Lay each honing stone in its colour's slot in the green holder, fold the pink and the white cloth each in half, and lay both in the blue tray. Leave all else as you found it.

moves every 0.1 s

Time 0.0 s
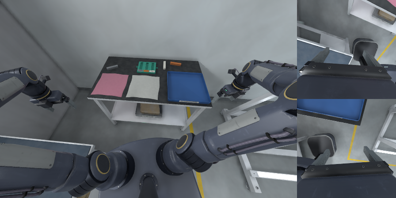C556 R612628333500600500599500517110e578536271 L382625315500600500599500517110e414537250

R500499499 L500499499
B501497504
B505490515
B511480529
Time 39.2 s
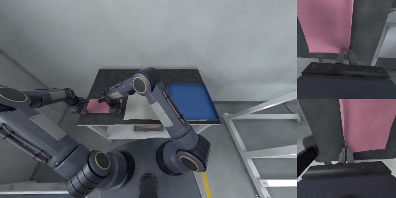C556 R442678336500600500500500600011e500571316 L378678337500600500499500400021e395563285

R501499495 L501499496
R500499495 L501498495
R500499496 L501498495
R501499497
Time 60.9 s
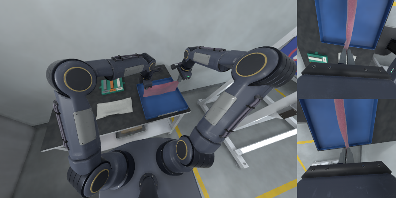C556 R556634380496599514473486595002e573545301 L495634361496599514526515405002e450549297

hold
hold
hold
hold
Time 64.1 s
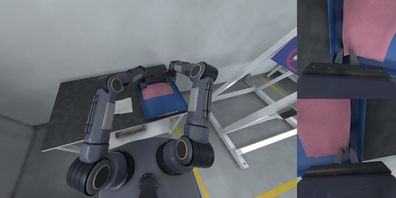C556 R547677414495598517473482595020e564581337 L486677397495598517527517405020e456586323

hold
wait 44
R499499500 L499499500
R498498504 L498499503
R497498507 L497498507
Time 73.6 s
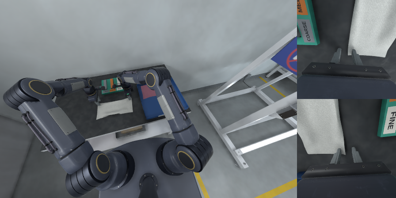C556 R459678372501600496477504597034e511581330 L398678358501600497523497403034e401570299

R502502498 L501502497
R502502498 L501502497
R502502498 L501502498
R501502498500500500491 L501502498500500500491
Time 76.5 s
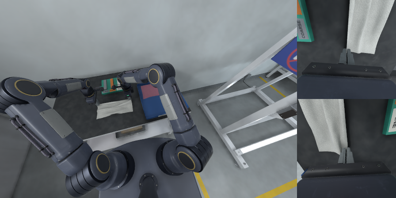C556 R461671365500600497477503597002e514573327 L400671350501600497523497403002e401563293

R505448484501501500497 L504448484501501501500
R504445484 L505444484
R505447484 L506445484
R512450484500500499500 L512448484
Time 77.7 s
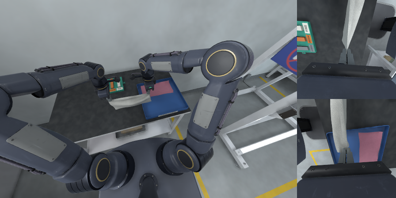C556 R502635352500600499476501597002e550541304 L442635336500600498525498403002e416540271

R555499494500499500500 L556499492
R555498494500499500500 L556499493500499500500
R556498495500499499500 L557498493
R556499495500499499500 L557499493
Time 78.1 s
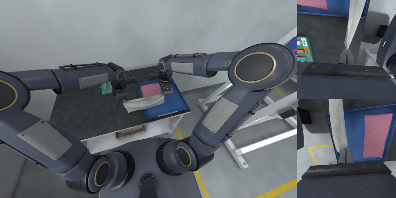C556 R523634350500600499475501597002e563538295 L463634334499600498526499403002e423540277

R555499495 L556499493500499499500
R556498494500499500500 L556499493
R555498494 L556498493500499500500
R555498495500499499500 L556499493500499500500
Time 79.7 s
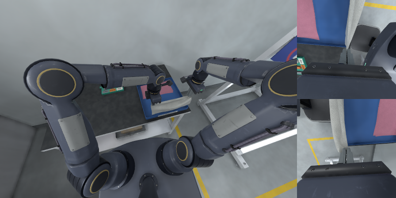C556 R567634347500600499473501596002e574536279 L507634329500600498528498404002e447544291

R498499498 L497499499
L497500498
hold
R499499499
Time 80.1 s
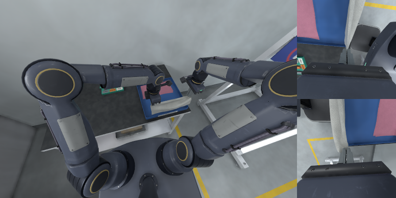C556 R567634347500600499473501596002e574536279 L507634329500600498528498404002e447544291

hold
hold
hold
hold
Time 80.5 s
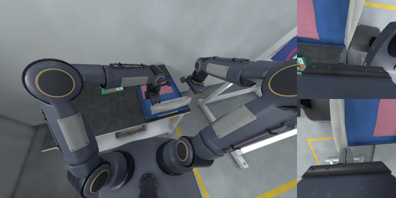C556 R566634347500600499473501596002e574536279 L507634329500600498528498404002e447544291

hold
hold
hold
hold
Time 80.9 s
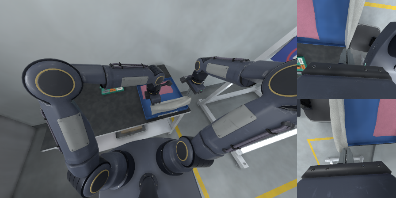C556 R566634347500600499473501596002e574536279 L507634329500600498528498404002e447544291

hold
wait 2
R498512501 L498512502
R497525503 L497525504501501500500
R497533505 L496533507
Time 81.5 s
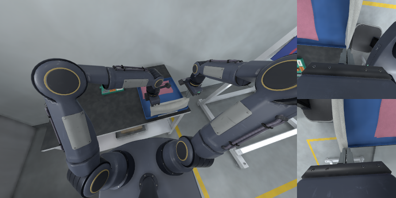C556 R566639347500600499473501596002e574537283 L506639330500600498528499404002e448545293

R497533506501500500500 L496533508
R495533510 L494533511501500499500
R494531514 L493531515
R493528518 L493528519501500500500
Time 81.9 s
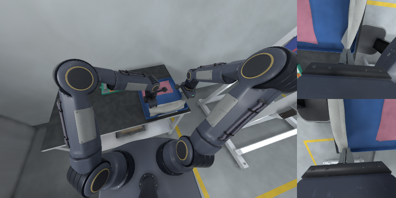C556 R564655353500600499473501596002e573542296 L504655336500600499527499404002e450551300

R493525521 L493525522
R493522524 L492523524501500500500
R492520525 L492521525
R492520525 L492521525
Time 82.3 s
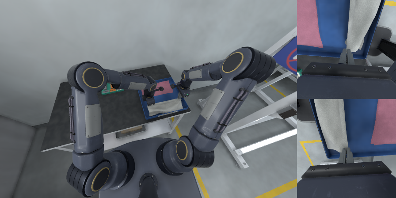C556 R561664362500600499473501596002e571549309 L501664346500600500527500404002e451558308

R492521525501499500500 L492520525
R492521526e490521528 L492521526
R492520525501500500500 L492521525
R493517522 L493518521
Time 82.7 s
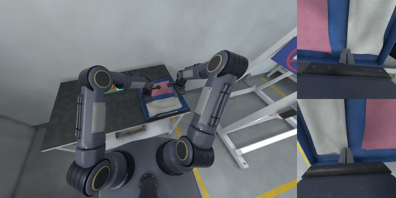C556 R558674373500600499472501596002e568558321 L498674357500600500527500404002e452568314

R494514517501500500518 L494514517501500500518
R497507509 L496507509
R499502502 L498504502500500500500
hold
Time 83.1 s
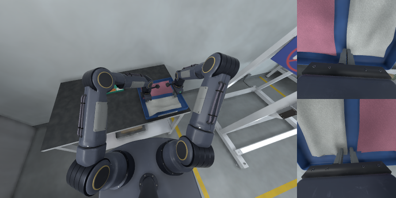C556 R556678379500600500472500596020e566562325 L497677362500600500527500404009e452572317

R499499499
hold
R499499499 L499498499
R498498503 L498498503
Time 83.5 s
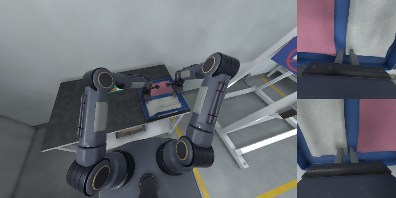C556 R556678379500600500472500596020e566562325 L496678362500600500527500404020e452572317

R497498507 L497498507
R496497509 L497497509
R497496508 L497496508
R498497505 L498497505
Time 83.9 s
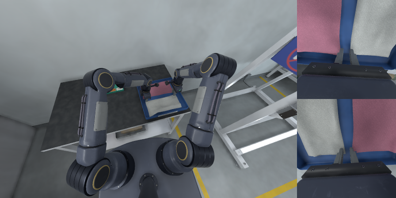C556 R555677382500600500472500596020e566564326 L495677366500600500527500404020e452573318

hold
hold
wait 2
R500487499 L500487499
R500473499500500500540 L499474498500500500540
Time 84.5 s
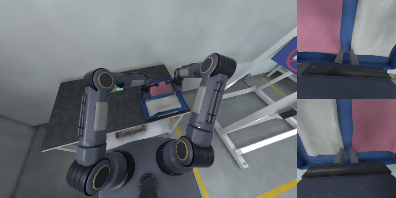C556 R555675382500600500472500596020e566563325 L495675366500600500527500404020e451573317

R502460496500500500540 L499461494500500500540
R505456492500500500540 L497456489500500500540
R510453486500500500540 L496453482500500500540
R515455481500500500540 L495456476500500500540e484473478
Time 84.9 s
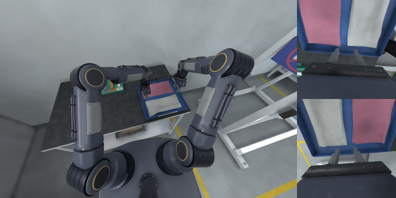C556 R558657380500600500472500596051e568553316 L495657362500600500527500404054e448562310

R517458479500500499529 L494459473
R517462479 L494462473
R513472483499500500500 L495471478
R509481489 L497481485
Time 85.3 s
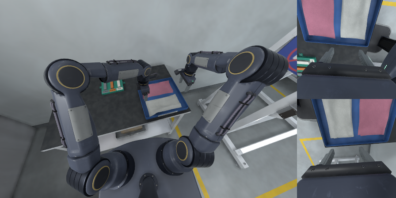C556 R565642372500600500472500596080e572545303 L493642352500600501527501404079e442551301

R504489494 L498490492
hold
hold
hold
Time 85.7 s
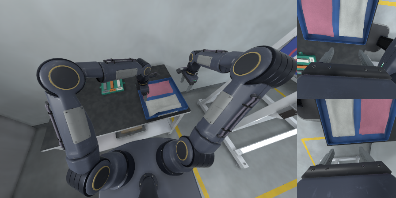C556 R566639371500600500472500596080e572544301 L492639350500600500527500404079e441550299

hold
hold
hold
hold
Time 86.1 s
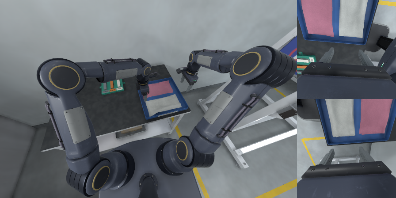C556 R566639371500600500472500596080e572544301 L492639350500600500527500404079e441550299

hold
hold
hold
hold
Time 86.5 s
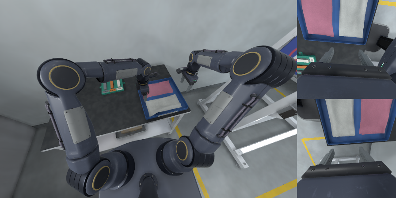C556 R566639371500600500472500596080e572544301 L492639350500600500527500404079e441550299

done
